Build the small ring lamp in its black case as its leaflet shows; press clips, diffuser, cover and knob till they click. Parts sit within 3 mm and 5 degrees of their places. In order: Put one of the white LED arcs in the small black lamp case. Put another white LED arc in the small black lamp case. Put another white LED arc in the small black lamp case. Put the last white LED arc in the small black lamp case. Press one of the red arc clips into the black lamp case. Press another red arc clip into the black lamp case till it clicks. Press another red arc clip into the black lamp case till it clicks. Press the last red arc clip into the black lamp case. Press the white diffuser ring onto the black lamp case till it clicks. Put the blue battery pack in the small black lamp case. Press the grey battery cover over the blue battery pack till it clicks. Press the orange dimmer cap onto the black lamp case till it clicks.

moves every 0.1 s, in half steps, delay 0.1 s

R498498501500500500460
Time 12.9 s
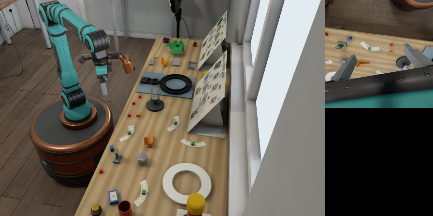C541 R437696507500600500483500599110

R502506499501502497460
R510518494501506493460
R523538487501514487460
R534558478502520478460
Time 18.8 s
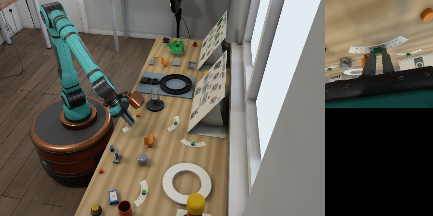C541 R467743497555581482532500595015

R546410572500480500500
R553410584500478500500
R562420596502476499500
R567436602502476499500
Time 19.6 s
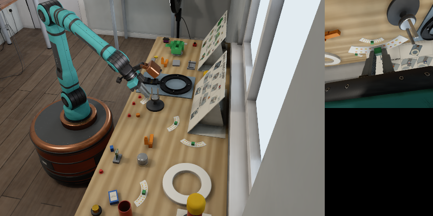C541 R487721527558582496507501600015

R577486616502474499500
R578492617502476499500
R575494616501476497500
R576496618501476497500
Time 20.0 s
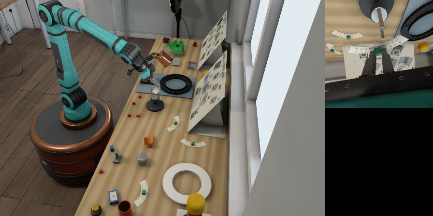C541 R502719548557582505491500600015

R576498618502476499500
R578498617502476499500
R578500617502476499500
R577504616502476499500
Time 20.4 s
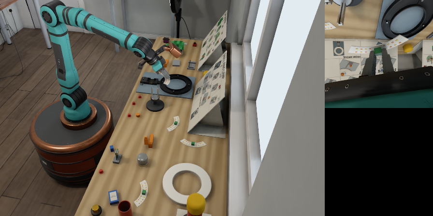C541 R515719568556582513477500597015

R574514615502476499500
R574528613502474499500
R569544608501474497500
R567562602501476497500
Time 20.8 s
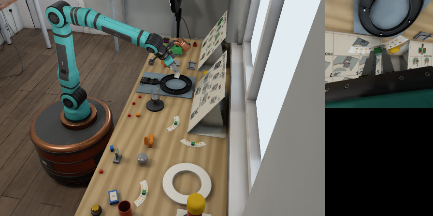C541 R526722584554582520465500594015

R560578595502476499500
R556590585502476499500
R549596577500476500500
R543594569500478500500
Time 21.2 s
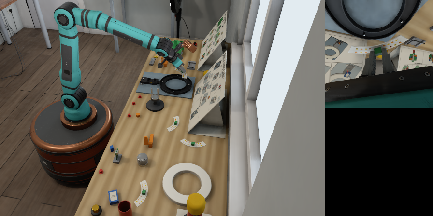C541 R537737601550582529451500587015

R532580552500482500500
R520560533502488499500
R509536516
hold
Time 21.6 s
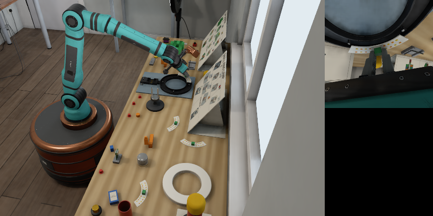C541 R542748608548582533444500583015

hold
hold
hold
R500500500
R500502500
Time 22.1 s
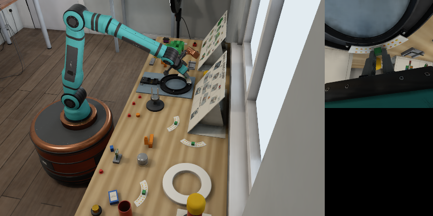C541 R542750608548581533444499583015

R500504500
R500504500
R498504501
R498506501
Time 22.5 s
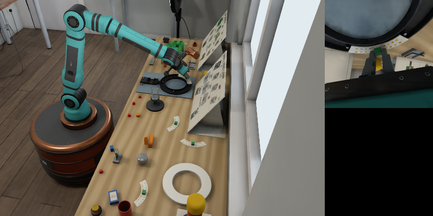C541 R542751608548581533444499583015

R498510501
R498512501
R498510501
R498506501
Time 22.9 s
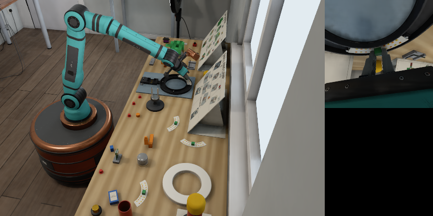C541 R542753608548581533444499583015

R498504501
hold
hold
hold
R499500503500500500514
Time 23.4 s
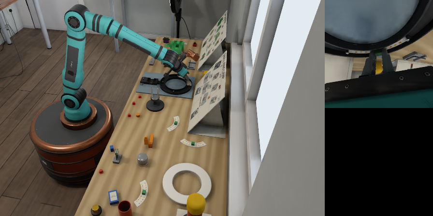C541 R542754608548581533444500583015

R499498503500500500512
hold
hold
R498486501
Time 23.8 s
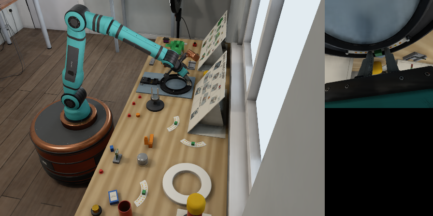C541 R543754608548581533444500583027

R497468499
R494442485500508500500
R490420459500518500500
R483414427500528500500
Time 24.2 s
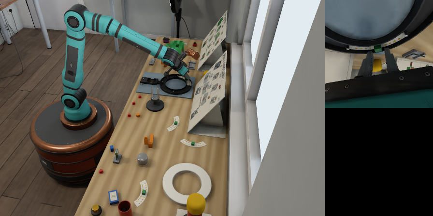C541 R542750608548581533444500583027

R479418401499534498500
R475436380499536498500
R472454371499538498500
R471470363500538500500
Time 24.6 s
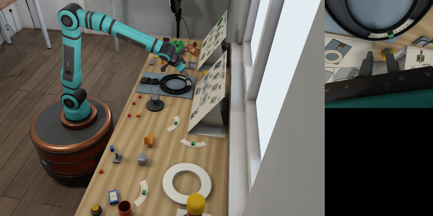C541 R540737593553581524460500592027

R469480359500538500500
R470488357498538501500
R470492357497538499500
R468496357497538499500
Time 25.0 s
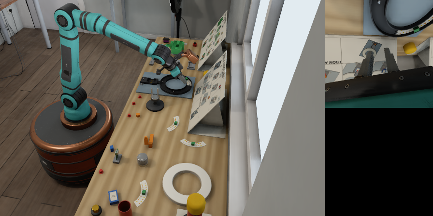C541 R535733570557581512480499598027

R468498357497536499500
R468502357497536499500
R468508356497538499500
R469520359498538501500
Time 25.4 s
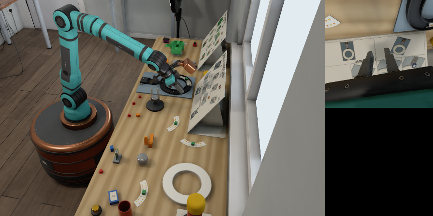C541 R530733542559581498504499600027

R470534361498538501500
R472552373498538501500
R474570388497536499500
R477574412497532499500
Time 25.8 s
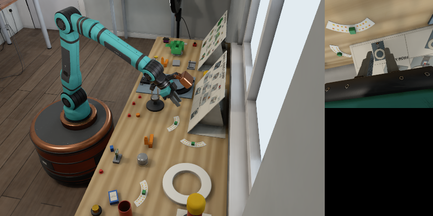C541 R526737522557581487523499597027

R484568440497524499500
R490548465498516501500
R494528485
hold
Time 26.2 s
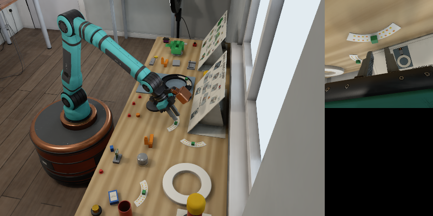C541 R523749510555581478538500593027

hold
hold
hold
R499510503
R498522501
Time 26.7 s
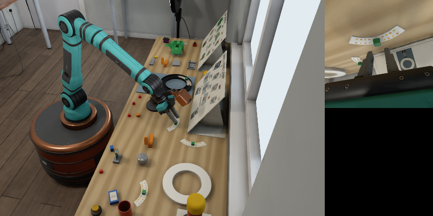C541 R523751509554581477539500592027

R498532501
R498530501
R498520501
hold
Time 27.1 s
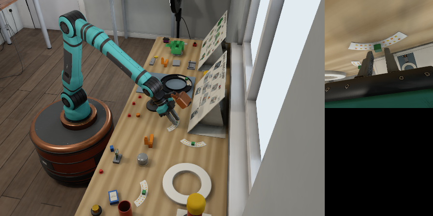C541 R523756509554581477539500592027

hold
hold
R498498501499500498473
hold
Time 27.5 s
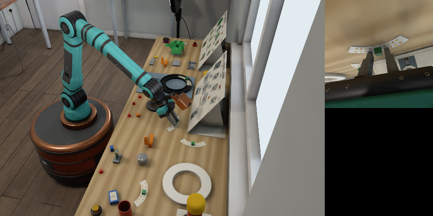C541 R523757509554581477539500592026

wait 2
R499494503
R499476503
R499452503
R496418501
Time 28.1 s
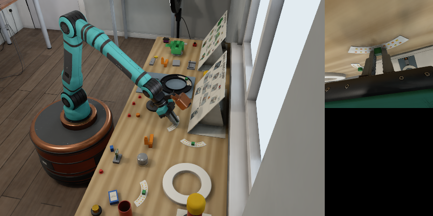C541 R523755509555580476539500592015

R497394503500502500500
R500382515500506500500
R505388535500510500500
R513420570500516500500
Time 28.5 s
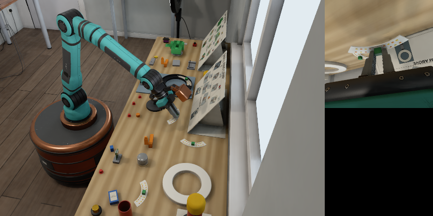C541 R523741510554580476540500592016

R520456602500522500500
R525484626500526500500
R526496634500528500500
R526496634500528500500
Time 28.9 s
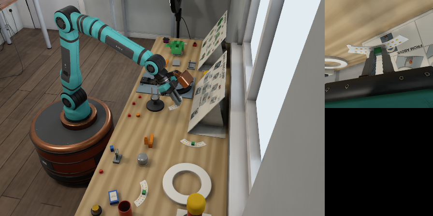C541 R527732527550581469552500585015

R524498635500528500500
R526504634500528500500
R526512634499528498500
R525526630502528499500
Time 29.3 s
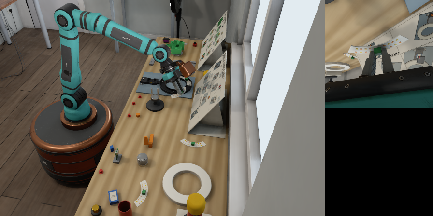C541 R531732549545580461566501576015

R522542625502528499500
R522560612502528499500
R517572597500526500500
R511568571500522500500
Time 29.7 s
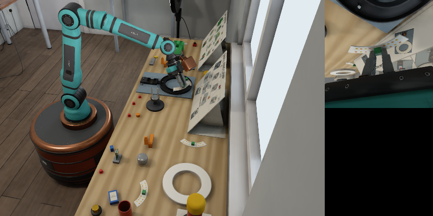C541 R535740569538580454577500564015

R506556547500516500500
R503532523
R500514511
hold
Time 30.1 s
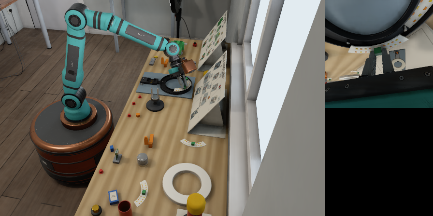C541 R537749577534580451582500557015

hold
hold
R498502501
R498504501
R498508501
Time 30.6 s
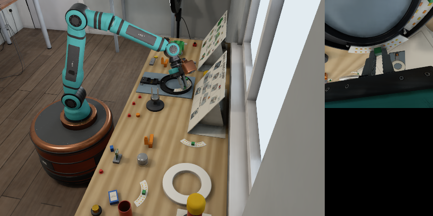C541 R537750577534580451582500557015

R498508501
R498510501
R498512501
R498510501
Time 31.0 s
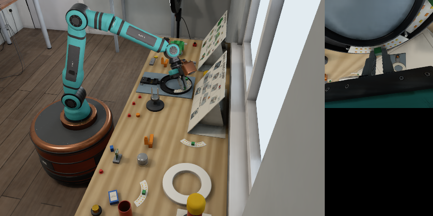C541 R537752577534580451582500557015

R498508501
R498504501
hold
hold
